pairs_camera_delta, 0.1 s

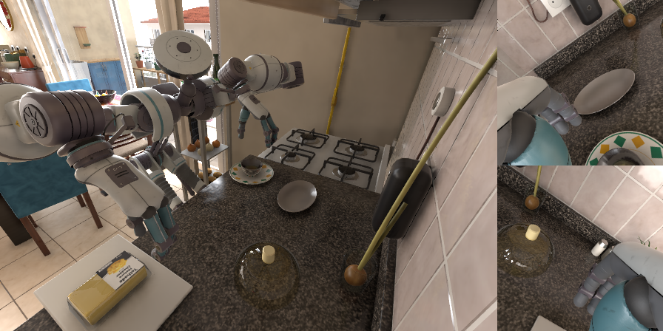R -189 138 438, -3 86 51, 85 29 -45, 48, tips 22 23 153, 30 91 154, 6 92 154. L 24 -105 871, -2 86 52, -85 -28 44, 104, tips 21 4 153, 30 -120 155, 5 -120 155. Camera 510, 2 -86 -51

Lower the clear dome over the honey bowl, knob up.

R: position x=+15 y=+0 z=+2 rotation rx=-0.1 ry=+0.2 rz=-0.3 grip=+1 thumb thumb_x=+0 thumb_y=+0 thumb_z=+0 index index_x=+0 index_y=+1 index_z=+0 middle middle_x=+0 middle_y=+0 middle_z=-1 | L: position x=+5 y=-10 z=+2 grip=+1 thumb thumb_x=+0 thumb_y=+1 thumb_z=+0 index index_x=+0 index_y=+0 index_z=+0 middle middle_x=+0 middle_y=+0 middle_z=+0
